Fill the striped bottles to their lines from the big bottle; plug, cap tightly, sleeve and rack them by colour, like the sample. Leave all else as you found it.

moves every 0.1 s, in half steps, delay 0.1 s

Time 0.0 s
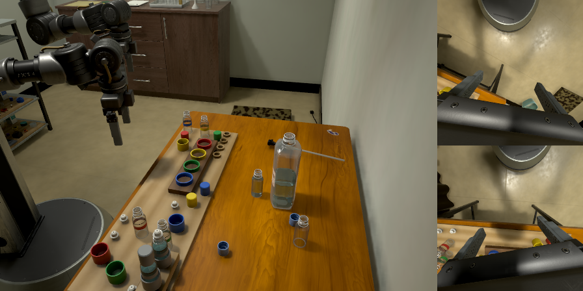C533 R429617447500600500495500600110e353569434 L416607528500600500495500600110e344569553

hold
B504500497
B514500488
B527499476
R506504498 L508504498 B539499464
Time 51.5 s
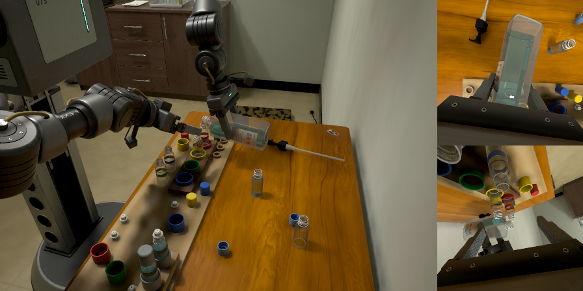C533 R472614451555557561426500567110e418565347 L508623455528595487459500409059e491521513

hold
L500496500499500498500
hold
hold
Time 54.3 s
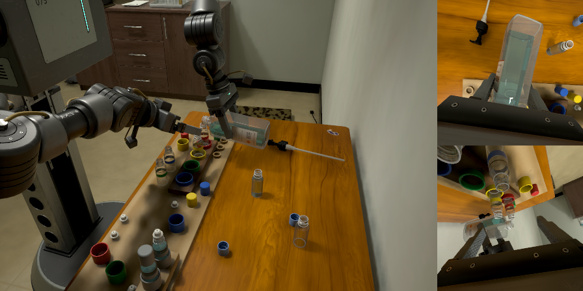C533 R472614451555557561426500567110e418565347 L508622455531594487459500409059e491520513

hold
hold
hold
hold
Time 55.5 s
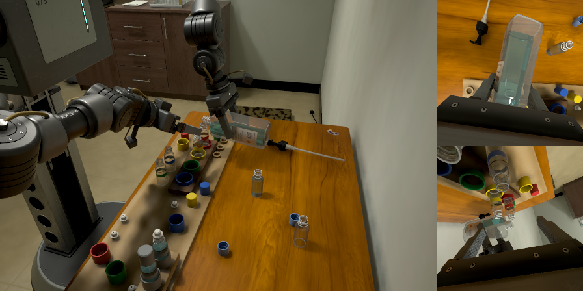C533 R472614451555557561426500567110e418565347 L508622455531594487459500409059e491520513

hold
hold
hold
hold
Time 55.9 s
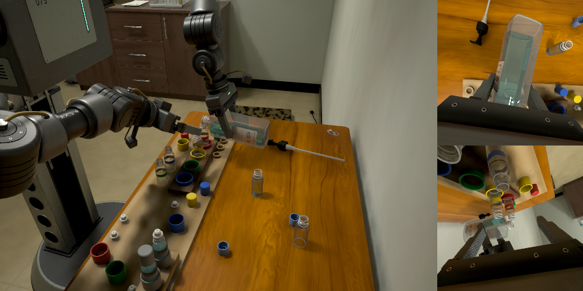C533 R472614451555557561426500567110e417565347 L508622455531594486459500409059e491520513

L500498500
hold
hold
hold
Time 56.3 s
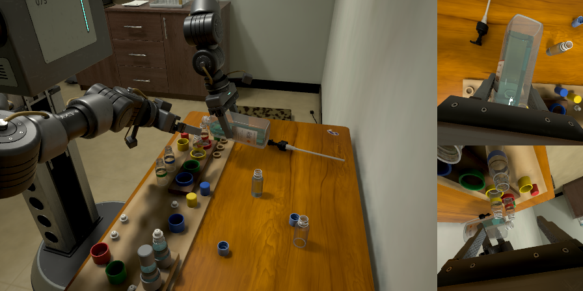C533 R472614451555557561426500567110e418565347 L508622455531594486459500409059e491520513

hold
hold
hold
hold
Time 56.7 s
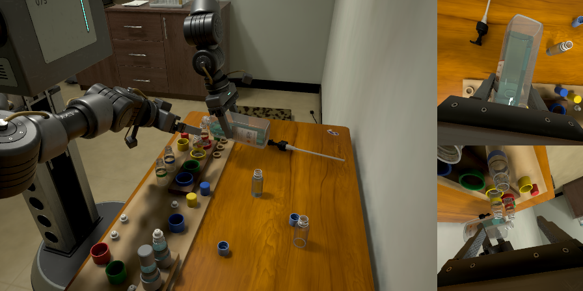C533 R472614451555557561426500567110e418565347 L508622455531594486459500409059e491520513

hold
hold
L500496500499500498500
hold
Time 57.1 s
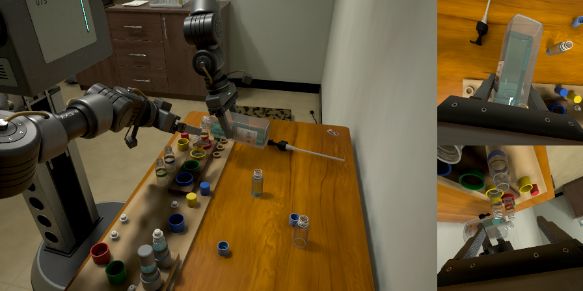C533 R472614451555557561426500567110e418565347 L508622455531594486459500409059e491520513

hold
hold
hold
hold
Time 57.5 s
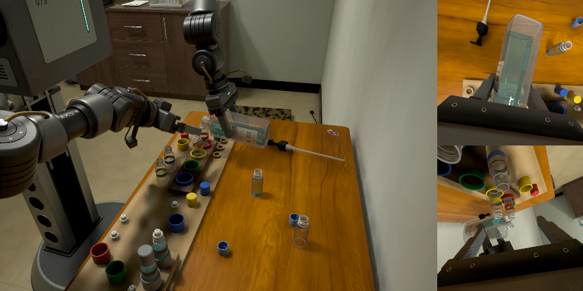C533 R472614451555557561426500567110e417565347 L508622455532594486459500409059e491520513

hold
hold
hold
hold
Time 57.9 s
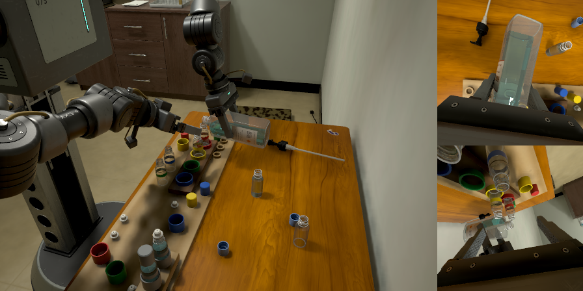C533 R472614451555557561426500567110e418565347 L508622455532594486459500409059e491520513

hold
hold
hold
hold
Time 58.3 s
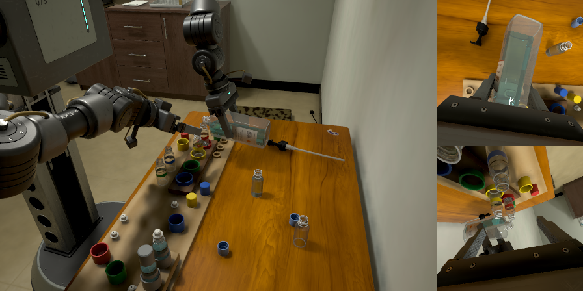C533 R472614451555557561426500567110e418565347 L508622455532594486459500409059e491520513

hold
L498498501499500498500
hold
hold
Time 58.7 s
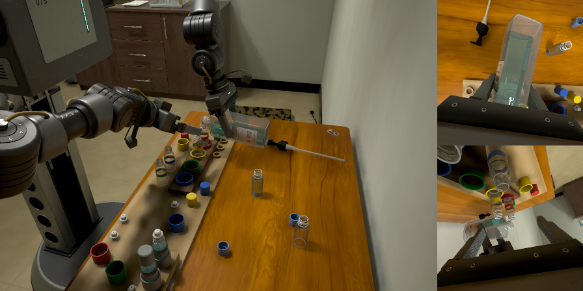C533 R472614451555557561426500567110e418565347 L508622455532594486459500409059e491520513

hold
hold
L500496500
hold
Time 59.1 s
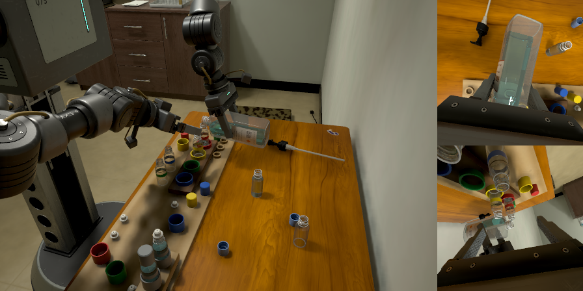C533 R472614451555557561426500567110e418565347 L508622455532594486459500409059e491520513

hold
hold
hold
hold
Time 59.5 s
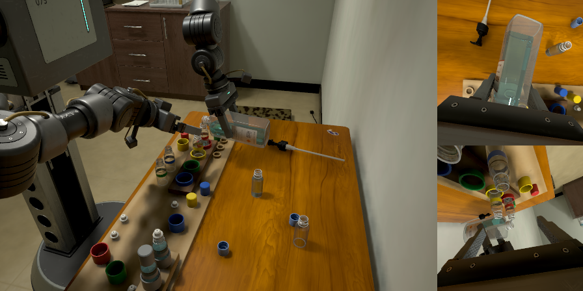C533 R472614451555557561426500567110e418565347 L508622455532594486459500409059e491520513

hold
hold
hold
hold
